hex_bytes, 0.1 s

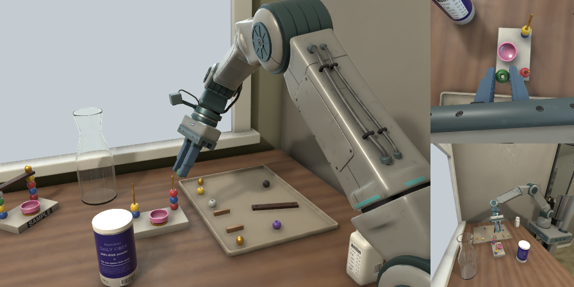R -87 394 856, -44 86 -26, -48 1 88, 20. Base. Camera 541, -1 36 93, 100 2 0

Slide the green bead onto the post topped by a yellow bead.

84A81C82E78E8088BFD95800800800
